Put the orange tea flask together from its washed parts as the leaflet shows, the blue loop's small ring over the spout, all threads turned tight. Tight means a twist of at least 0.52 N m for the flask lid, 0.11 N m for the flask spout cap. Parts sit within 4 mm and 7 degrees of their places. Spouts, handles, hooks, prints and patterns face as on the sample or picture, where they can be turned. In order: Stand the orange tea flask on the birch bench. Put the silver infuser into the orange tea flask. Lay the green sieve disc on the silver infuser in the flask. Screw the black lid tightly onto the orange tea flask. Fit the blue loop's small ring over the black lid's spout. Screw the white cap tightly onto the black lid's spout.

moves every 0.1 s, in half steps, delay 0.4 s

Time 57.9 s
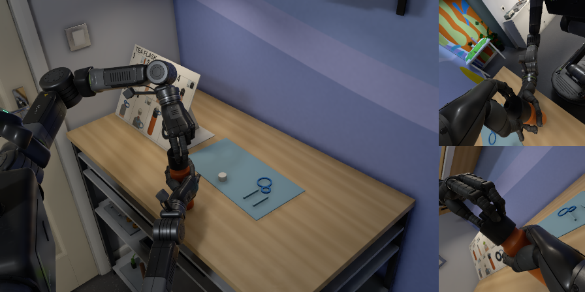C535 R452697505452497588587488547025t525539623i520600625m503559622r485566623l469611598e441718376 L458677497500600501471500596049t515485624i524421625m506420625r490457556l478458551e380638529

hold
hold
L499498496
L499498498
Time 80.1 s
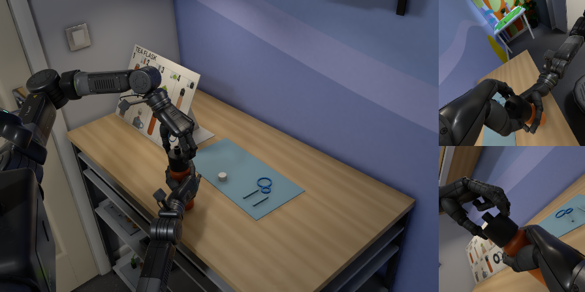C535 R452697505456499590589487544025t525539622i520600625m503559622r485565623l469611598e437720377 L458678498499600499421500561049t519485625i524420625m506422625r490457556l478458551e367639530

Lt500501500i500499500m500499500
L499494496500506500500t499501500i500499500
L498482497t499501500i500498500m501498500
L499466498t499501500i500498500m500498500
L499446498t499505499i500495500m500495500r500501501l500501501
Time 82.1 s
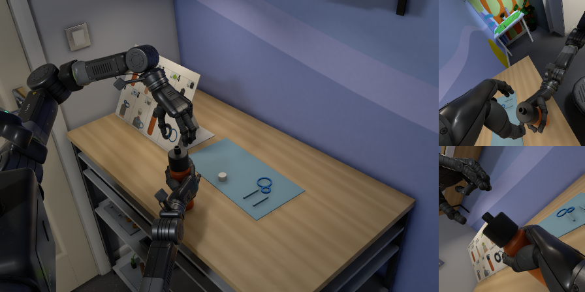C535 R452697505454498589588488546025t525539622i520600625m503559622r485565623l469611598e439719376 L458663498499600499423500563074t515498624i524409626m507409625r490460566l479461559e369635529

hold
hold
Lm500501496
Lm500500498
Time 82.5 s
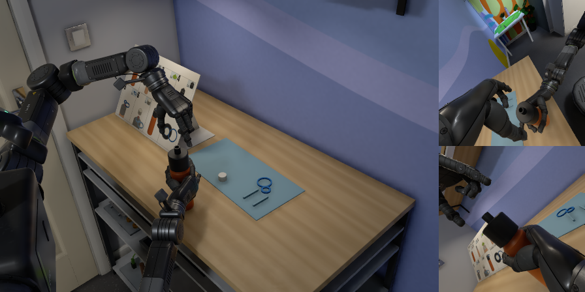C535 R452697505454498589588488546025t525539622i520600625m503559622r485565623l469611598e439719376 L458663498499600499423500563070t515510624i517396624m505453589r490460566l479461559e369635529

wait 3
L500480497t500491501i499509501e500488497
L504466499t500485501i499515501
L531476504502490499500t500485499i500515497
L560506510501480502500t500488494i500513490
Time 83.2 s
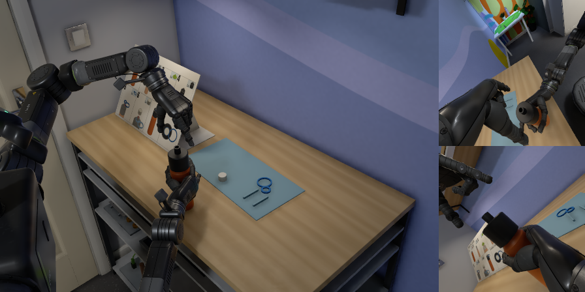C535 R452697505454498589588488546025t525539622i520600625m503559622r485565623l469611598e439719376 L458663498499600499423500563072t515512623i516395624m506457574r490460566l479461559e369635529

L579536515501472502500t500489487i500509489
L585554516500472500500t500492486i500504492e550492492
L583564517502472499500t499498493i500503493e548492491
L582566518502472499500t499498498i500502498
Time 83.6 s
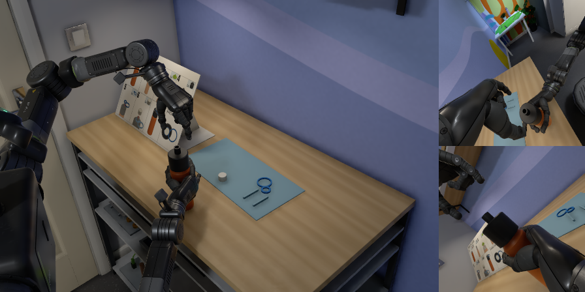C535 R452697505454498589588487546025t525539622i520600625m503559622r485565623l469611598e439719376 L462659499500600500420500560047t515496623i515412623m506457574r490460566l479461559e373631528

L581568517502472499500t500493500i501507498m500500498r500500498l500499499
L581568517500472497500t501499498i500500499m500499500r500500501l500500501
L581568517500472497500m500500501r500500501l500500501
L581566517502472499500m500500501e569508478
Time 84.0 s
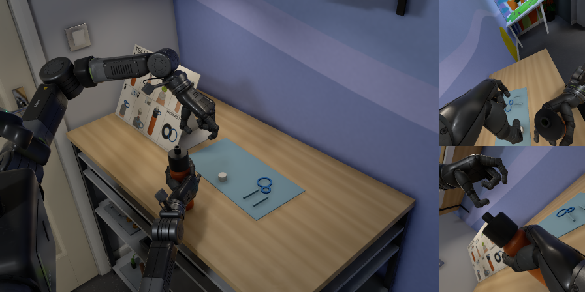C535 R452697505454498589588488546025t525539622i520600625m503559622r485565623l469611598e439719376 L479670502498600500410499544034t515487611i515420611m506457574r490460566l479461559e384629526

L579568515502474499500e572508473
L579568515502474499500
L578572516502474499500
L575572516502474499500
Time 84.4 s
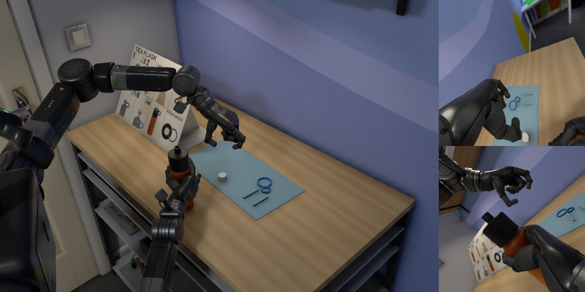C535 R452697505454498589588488546025t525539622i520600625m503559622r485565623l469611598e439719376 L495684506499600499404499526032t516486609i515421610m506456574r490460566l478461560e398631522

L567578515502476496500
L556578510502480496500
L532570506502488499500e542540476
L511550502e522524486
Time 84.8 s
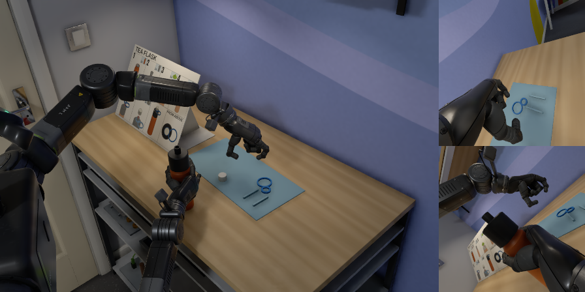C535 R452697505454498589588488546025t525539622i520600625m503559622r485565623l469611598e439720376 L511698510498600499400498509033t516486609i515420610m506456574r490460566l478461560e413636516

L499526498
hold
hold
hold
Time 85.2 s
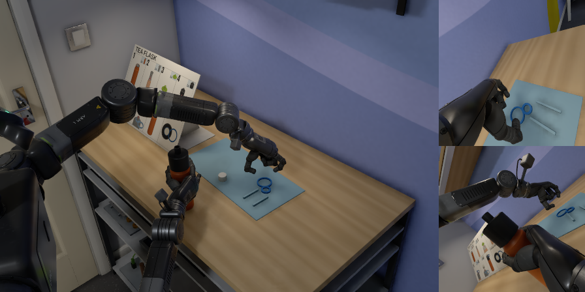C535 R452697505454498589588488546025t525539622i520600625m503559622r485565623l469611598e439719376 L521713512499600500400499498033t516486609i515420610m506456574r490460566l478461560e422643511

hold
L499504498t501495498i501505498
L499512498500502500500
L498522497500504500500
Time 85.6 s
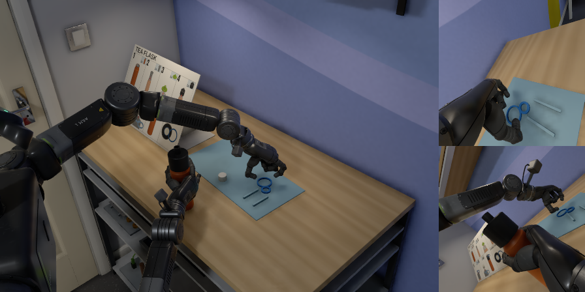C535 R452697505454498589588488546025t525539622i520600625m503559622r485565623l469611598e439719376 L520716512499600500400499498033t516486609i515420610m506456574r490460566l478461560e422643511

L498526497500504500500t500497499i501504499
L498530497500504500500t500496500i501505500
L499528496502504499500t500496500i500505500
L498524497502504499500i500505500
L498518497500504500500i500505500
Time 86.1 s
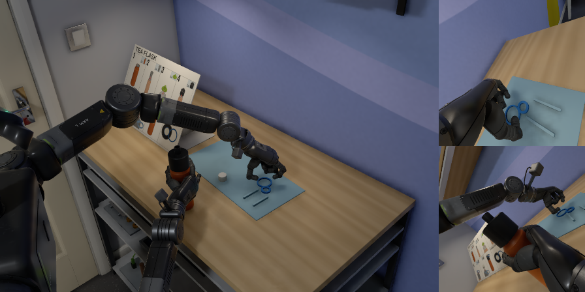C535 R452697505454498589588488546025t525539622i520600625m503559622r485565623l469611598e439719376 L520719512499600500400499499026t517482607i516425608m506456574r490460566l478461560e423646511

Lt501499499i501505500
Lt501497499i501505500
Lt501496500i501505500
Lt500496500i500505500
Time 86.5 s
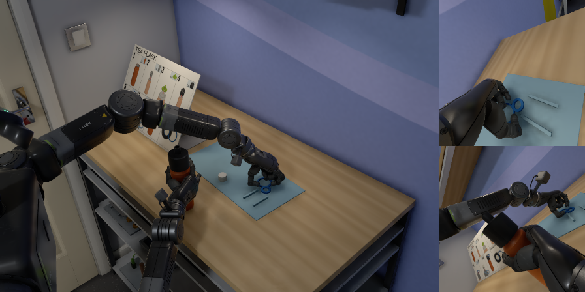C535 R452697505454498589588488546025t525539622i520600625m503559622r485565623l469611598e439719376 L520725512500600501400500502019t516477607i517431608m506456574r490460566l478461560e423650510

Lt500496500i500505500
Lt500500499i500501499
Lt500498499i501503498m500500499r500500499l501500499
Lt500495498i501505497m500500497r500500497l501500497
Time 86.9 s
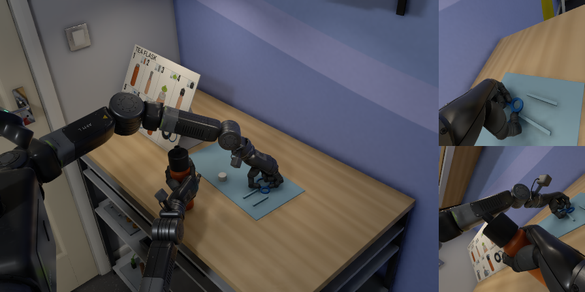C535 R452697505454498589588488546025t525539622i520600625m503559622r485565623l469611598e439719376 L520726512499600500400499503012t517474606i518437608m506456574r490460566l478461560e423651510

Lt500494498i501506497
L500492497m500500497r500500497l501500497
L500482497t500498498i501505497m500500497r500500497l501500497
L494462495502502499500t500500498i501504498m500500497
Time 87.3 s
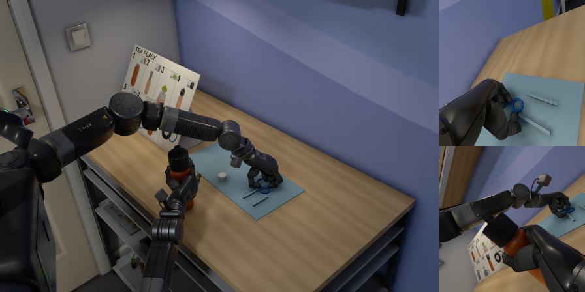C535 R452697505454498589588488546025t525539622i520600625m503559622r485565623l469611598e439719376 L520726512499600500400499503012t517474607i518438608m506456574r490460566l479461560e423651510

L481438495502508499500m500500497r500500497l500500498
L463422491500516500500t499500499m500500497r499499498l500499499e456456528
L442414486498526501500e442454536
L428416482498532501500t499498499l500499499
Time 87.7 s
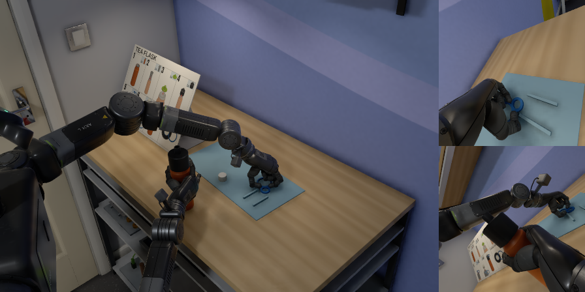C535 R452697505454498589588488546025t525539622i520600625m503559622r485565623l469611598e439719376 L520724512499600500400499503011t518472607i518437608m506456569r491460562l480461556e423649511

L420418481500536500500t500497499i501504498m500499499r500499499
L419420479500536500500i501505498m500499498r500499498l500499498
L417422480498538501500t500496498i501506497
L417422480498538501500i501507497m500500498r500499498
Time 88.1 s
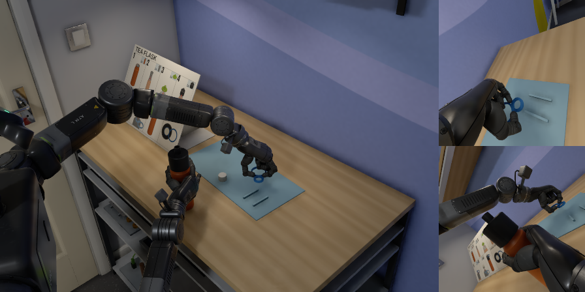C535 R452697505454498589588488546025t525539622i520600625m503559622r485565623l469611598e439719376 L512710510499600500401499516012t517473606i518438608m506456566r490459560l479460554e412640518

L417422480500538503500l500499499e435486520
L416422479500538503500e441484515
L416422479500538503500r500499499e444488512
L414424480498538501500e448496512
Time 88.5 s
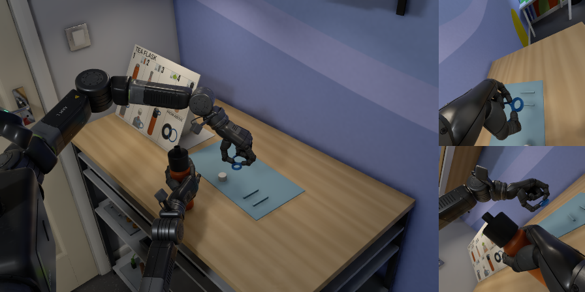C535 R452697505454498589588488546025t525539622i520600625m503559622r485565623l469611598e439719376 L496694507500600500408500539011t518472607i518437608m506455564r490458558l479459552e397638524

L414424480498540501500e452496509
L416434479500540503500e458500507
L417444480500538503500e459500506
L435472484500530503500
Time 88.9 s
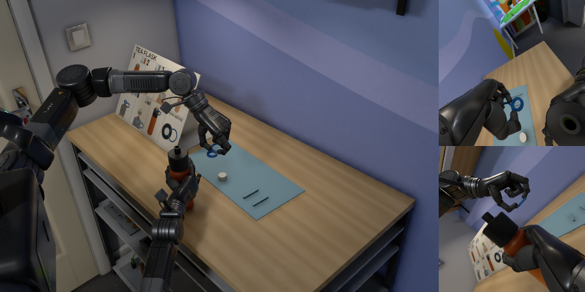C535 R452697505454498589588488546025t525539622i520600625m503559622r485565623l469611598e439719376 L480680503500600501421499561011t518472607i518437608m506456563r490457556l478458551e385635527

L463506491
L488526494
Lt499499498i501506497m500499499
L500504497t498500499i500504498m500500501
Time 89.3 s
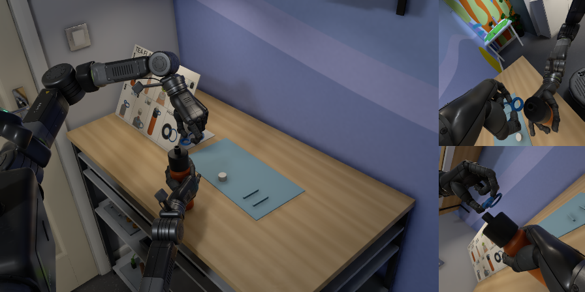C535 R452697505454498589588488546025t525539622i520600625m503559622r485565623l469611598e439719376 L464668500499600501439499579011t518472607i518437608m506456563r490457556l478458551e377635529

L500498497m500500502r500501501l501501501
Li501504498m500501503r500501502l501501502
hold
hold
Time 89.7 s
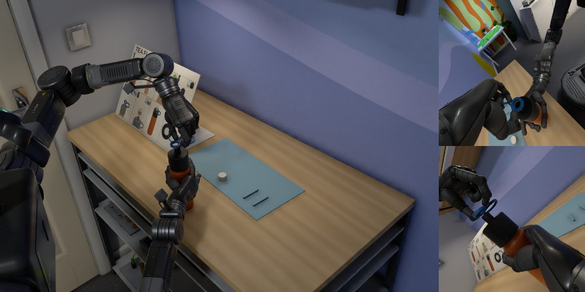C535 R452697505454498589588488546025t525539622i520600625m503559622r485565623l469611598e439719376 L461671499499600500443499582011t518472607i518437608m506455563r490457556l478458551e376637529

hold
L502500496
L505502496
hold
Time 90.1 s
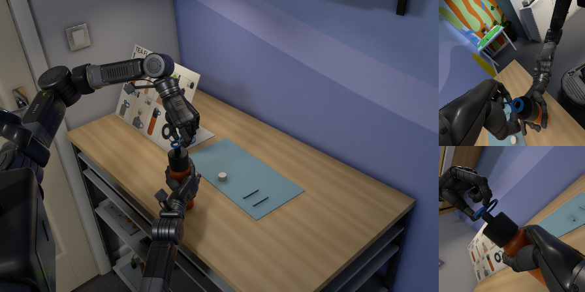C535 R452697505454498589588488546025t525539622i520600625m503559622r485565623l469611598e439719376 L461671499499600500443499582011t517473607i518437608m506456566r490458558l479459553e376637529

L500500497
hold
hold
hold
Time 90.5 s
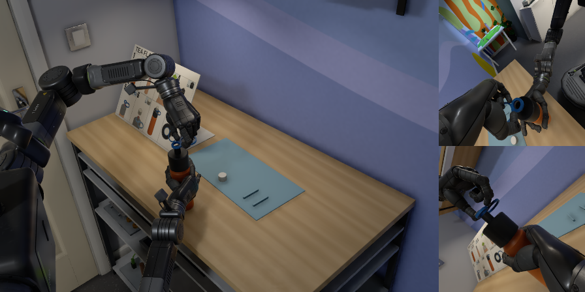C535 R452697505454498589588488546025t525539622i520600625m503559622r485565623l469611598e439719376 L462672499498600500443499582011t517473607i518437608m506456566r490458558l479459553e377637529

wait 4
L498500497
L498502497
L498506497
L498508497
L498510497
L500508497
L500508497
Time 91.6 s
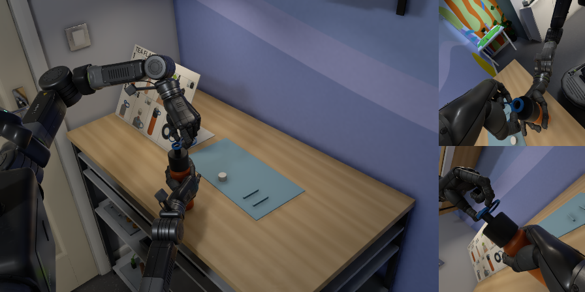C535 R452697505454498589588488546025t525539622i520600625m503559622r485565623l469611598e439719376 L462673499499600500443499582011t517473607i518437608m506456566r490458558l479459553e376637529

L500508497
L498508497
L498508497t500499499m500500501r500500501
L498508497
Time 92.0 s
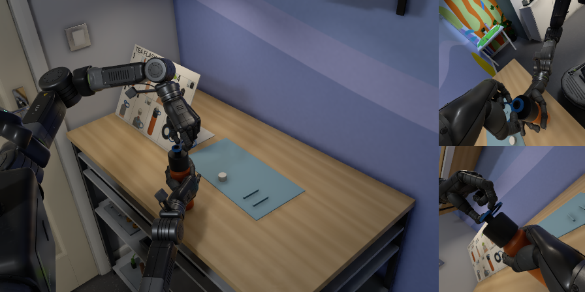C535 R452697505454498589588488546025t525539622i520600625m503559622r485565623l469611598e439719376 L462675499498600500443499582011t517473607i518437608m506456566r490458558l479459553e376638529

L499508498
L499506498
hold
L499496496t500498499
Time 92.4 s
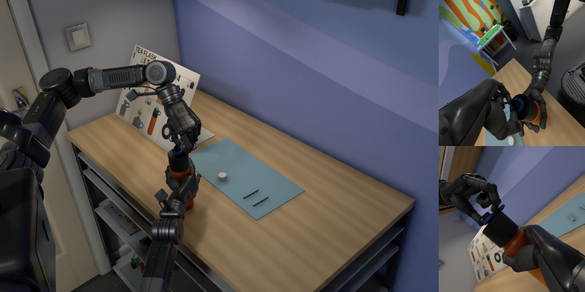C535 R452697505454498589588488546025t525539622i520600625m503559622r485565623l469611598e439719376 L462677499498600500443499582011t517473607i518437608m506456566r490458559l479459553e376639529

L500496497m500500499r499500499
Ll500500499
L499498498t500498498m500500498
hold
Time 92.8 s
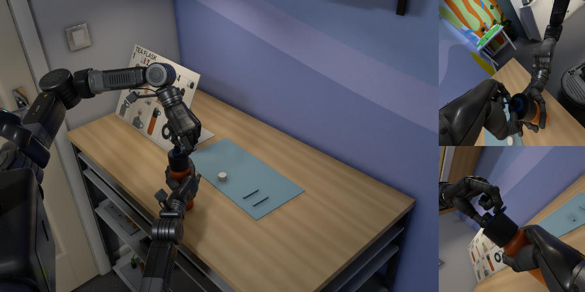C535 R452697505454498589588488546025t525539622i520600625m503559622r485565623l469611598e439719376 L461678499499600500443499582012t517473607i518438608m506456567r490458559l479459553e376639529

hold
L499498496500502500500t500499499i500502499
L500494497t500500501i500501500m500500501
L500482497500502500500t500501500i500499500
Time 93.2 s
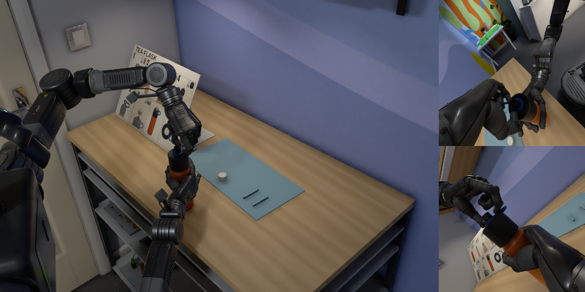C535 R452697505454498589588488546025t525539622i520600625m503559622r485565623l469611598e439719376 L462678499498600500443499582011t517473607i518437608m506456565r490458558l478459553e376639529

L499466498t500502500i500498500
L498446497t500503500i500497500
L498436497t499508501i499491500m500500504r500501503l500501502
L499440496t498511502i498487500m500500506r500501505l501502503
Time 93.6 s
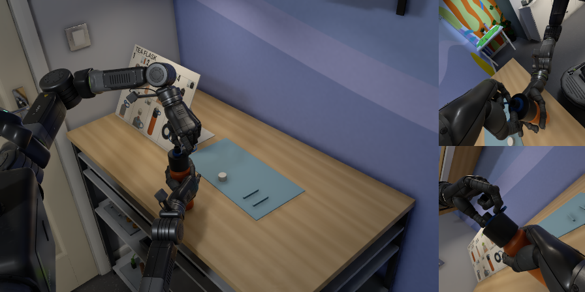C535 R452697505454498589588488546025t525539622i520600625m503559622r485565623l469611598e439719376 L462678499498600500443499582011t517473607i518437608m506456565r490458558l478459553e376639529

L499452496t498507500m500500506r500500504l501502503
L498472497t499503499m500500504r500499503l501502503
L499486498t500500499m500500503r500500502l500500502
Lr500501503l500500502
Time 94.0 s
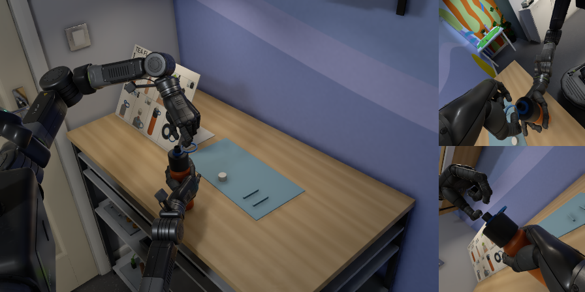C535 R452697505454498589588488546025t525539622i520600625m503559622r485565623l469611598e439719376 L462667499499600500444499583021t517479608i517431608m506456568r490459560l478460554e378636529

Lr500500502
Lr500500502l501500502
hold
hold
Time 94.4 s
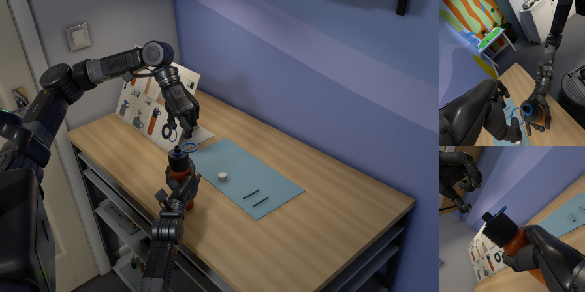C535 R452697505454498589588488546025t525539622i520600625m503559622r485565623l469611598e439719376 L462663499499600500444499583030t515484607i516423608m506456574r490459564l479461557e378635528

L498500497
hold
hold
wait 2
Lt501502503i500497505m500500504
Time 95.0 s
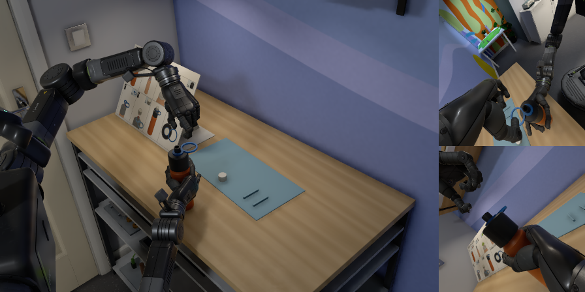C535 R452697505454498589588488546025t525539622i520600625m503559622r485565623l469611598e439719376 L462663499498600500444499583030t515484607i516422608m506456574r490459566l479461559e378635528

Lt502509512i502488514m499495523
Lt502518516i503479516m498472544
Lt498524512i505478510m499449544
Lt500518504i505489503m499445526
Lt498510500i505495500m503463507
Lt499504499i503498500m502483500
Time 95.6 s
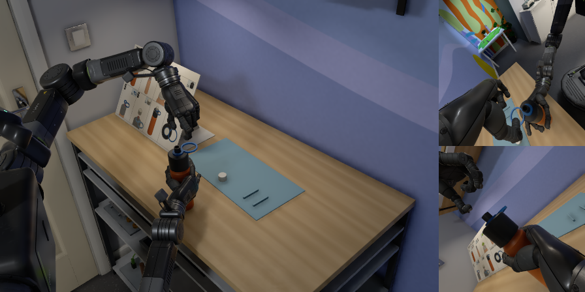C535 R452697505454498589588488546025t525539622i520600625m503559622r485565623l469611598e439719376 L462663499498600500444499583040t517490616i516413619m506455589r490459566l479461559e378635528

Li502498499
hold
L500500497t500493502i500503501m500502500
L508510504500498500500t500488502i500507500m500508500
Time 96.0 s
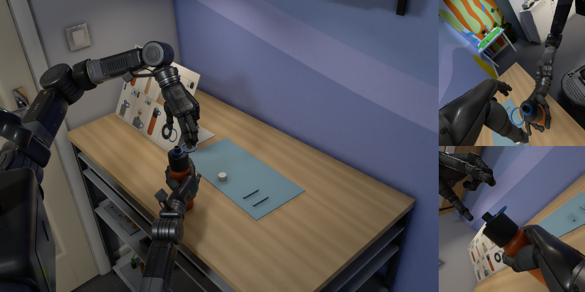C535 R452697505454498589588488546025t525539622i520600625m503559622r485565623l469611598e439719376 L462663499498600500444499583096t516512623i523396625m505397626r490459566l479461559e378635528

L517526515500496500500t500485501i500509500m500512500
L531546531502492499500t500489500i500508499m500511500e510506500
L543564543500488497500t500491499i500509499m500512500
L549574548500486497500t500490500i500510500m500512500
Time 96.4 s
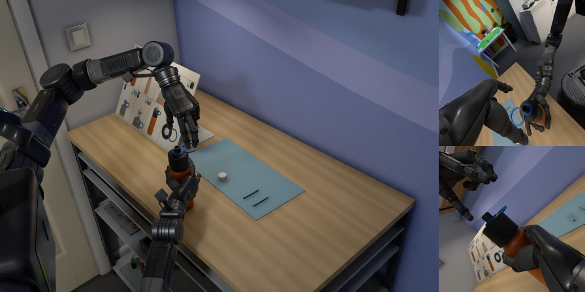C535 R452697505454498589588488546025t525539622i520600625m503559622r485565623l469611598e439719376 L462663499499600500444499583096t515509624i523399626m506395625r490459566l479461559e379635528

L549578548500488500500t500494500i500512500m500512500
L549578548502488499500t500495500i500505500m500506500
L549578548502486499500t500497500i500505500m500505500e536520495
L548580549500486497500t500497500m500504500e540522492
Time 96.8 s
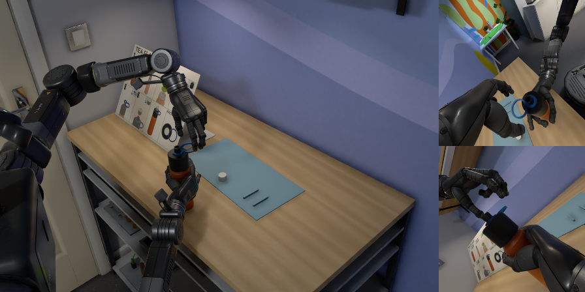C535 R452697505454498589588488546025t525539622i520600625m503559622r485565623l469611598e439719376 L469674506499600500439500579068t515493624i523412625m506410626r490459566l479461559e382638528

L545580546500488497500t500501500i501500500m500501500
L539584538500490497500t500496500i500502500m500503500r500500499l500499499
L531584531502492499500t500498500i500501500m500501500l500499500
L519570518502494499500t500497500i500502500m500502500
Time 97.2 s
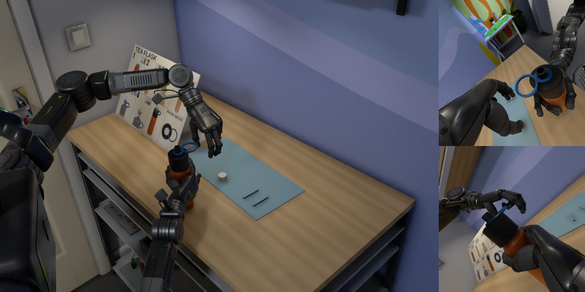C535 R452697505454498589588488546025t525539622i520600625m503559622r485565623l469611598e439719376 L479690516499600500432500573052t515487625i523421625m506420626r490459566l479461560e390642527

L506550505i500500499m500499500l500500501
L499526498i500499500
Li500499500m500499500
hold
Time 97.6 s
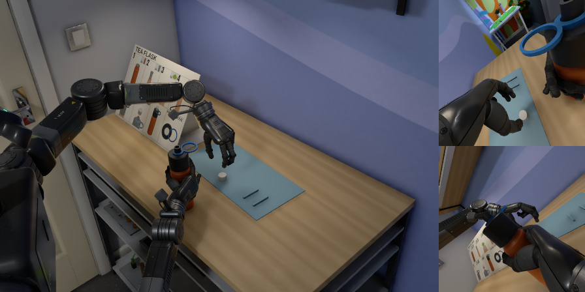C535 R452697505454498589588488546025t525539622i520600625m503559622r485565623l469611598e439719376 L486707524500600500427500569047t515485625i524422626m506423626r490459566l479461559e397649526

L499496496
hold
hold
hold
